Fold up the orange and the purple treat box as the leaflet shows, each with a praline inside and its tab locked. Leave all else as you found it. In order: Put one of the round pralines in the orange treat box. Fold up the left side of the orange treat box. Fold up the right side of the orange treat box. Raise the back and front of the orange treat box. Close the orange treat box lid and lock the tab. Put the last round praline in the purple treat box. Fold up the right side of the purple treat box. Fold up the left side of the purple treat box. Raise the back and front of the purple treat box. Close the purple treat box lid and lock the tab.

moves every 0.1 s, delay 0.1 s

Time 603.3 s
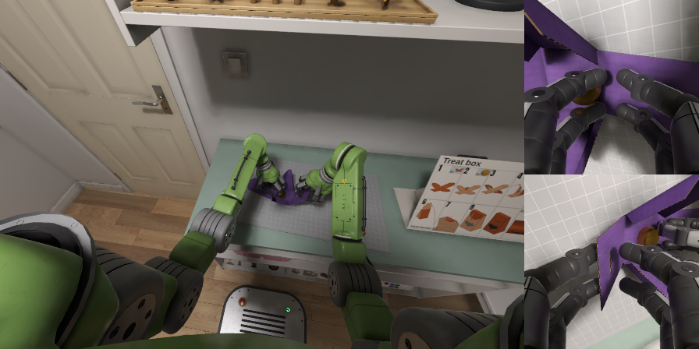C554 R540657343473595514414469541013t519485646i518515646m482515646r482485647e551627263 L514676357533593483417537542008t519511646i518488647m482487647r482512647e467623294

R506478496505479497500 Lr500499500
R497488501507473496500 L499501498
R491495504508470495500 L495487500t500504502r500499500
R489496505508469495500 L488472504r500501500
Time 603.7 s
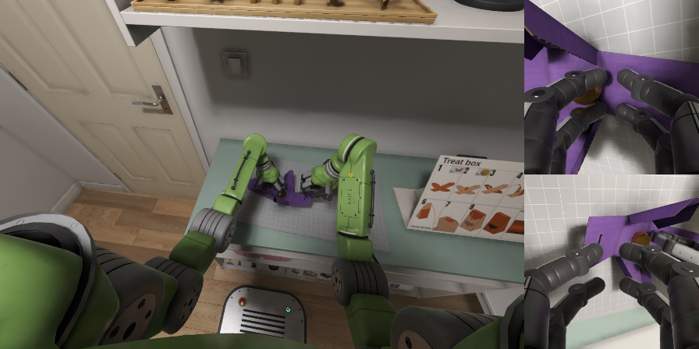C554 R541650342473595514404472508013t519485646i518515646m482515646r482485647e552622264 L513676357533593483417537542009t519513647i518488647m482487647r482512647e467622295

R488497504508469495500 L479470512499500499500t500499500r500501500
R488497504508470495500 L471479517499500498500t500497499
R488498505508469495500 L466485521499500498500
R488501506508469495500 L464488522499500498500
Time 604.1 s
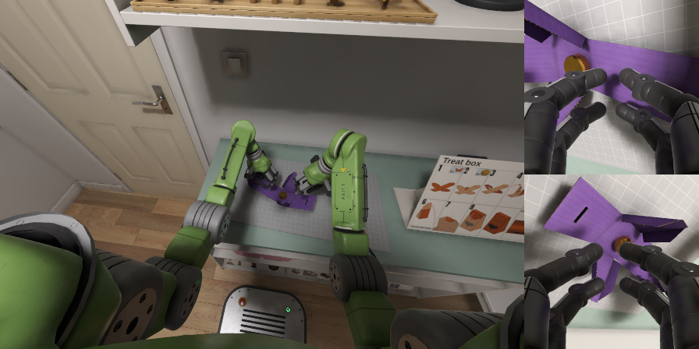C554 R537648345474596512410481461013t519485646i518515646m482515646r482485647e550619266 L504665363535592483418539542009t519513647i518488647m482487647r482512647e464617298

R487505506508470495500 L464491522499500498500
R486511506508470495500e495492500 L465494522499500498500e492494512
R483522506508469495500 L466501522499500497500e485491525
R483529507508472496500 L469508521498500497500
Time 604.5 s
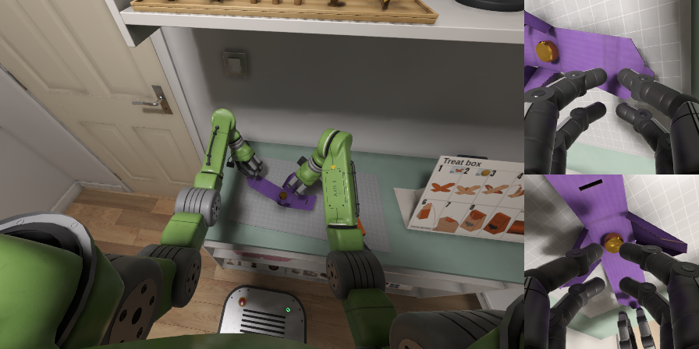C554 R531653347476596511437493423013t519485646i518515646m482515646r482485647e549617267 L489663372538590481419543541009t519512647i518488646m482487647r482512647e458613306

R489521505505483497500 L481507512
R496507501502494499500 L494502504
L500500498501500500500
L501498497
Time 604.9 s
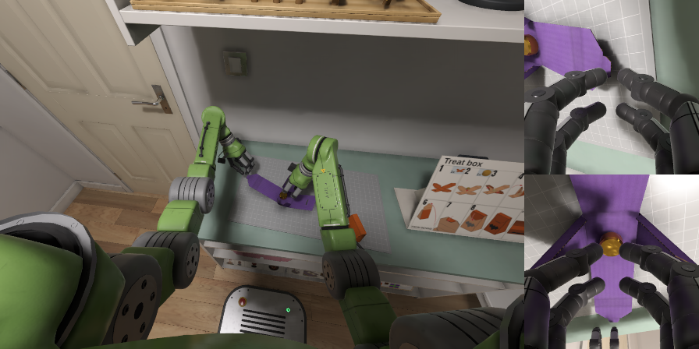C554 R527659349477597511455500411013t519485646i518515646m482515646r482485647e547618267 L482665377541589479421546540009t519512647i518488646m482488647r482512647e454609312

hold
hold
hold
R498518499t500504500i500495500m500496500r500505500 L502511499t500505500i500495500m500495500r500505500
